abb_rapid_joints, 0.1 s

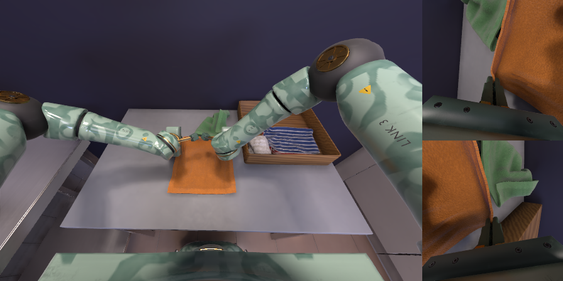R joints 109 -2 -144 99 -154 74 21, 548 -82 844, 69 -18 -70, 71 0 70, 3. L joints 94 30 -124 108 44 -76 42, 549 143 843, 70 1 -71, -71 0 -70, 3. Torso joints 310. Base. Head 0 52. Camera 152 0 1339, 62 0 -79, 0 -100 0
T_ROB_R: MoveAbsJ [109.2,-2.2,-144.3,98.8,-154.3,73.5,21.2], vmax, fine, tool0;
T_ROB_R: g_MoveTo 2.7;
T_ROB_L: MoveAbsJ [94.4,29.7,-124.1,108.3,43.9,-75.7,41.7], vmax, fine, tool0;
T_ROB_L: g_MoveTo 2.6;
Set_torso [310.1];
Set_base [0.0,0.0,0.0];
Set_head [0.0,52.0];

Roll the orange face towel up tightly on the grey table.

T_ROB_R: MoveAbsJ [109.2,-2.2,-144.4,98.8,-154.4,73.7,21.3], vmax, fine, tool0;
T_ROB_R: g_MoveTo 0.8;
T_ROB_L: MoveAbsJ [94.2,29.8,-124.1,108.5,43.4,-76.1,42.2], vmax, fine, tool0;
T_ROB_L: g_MoveTo 0.8;
Set_base [0.0,-0.1,0.0];
Set_head [0.1,52.0];
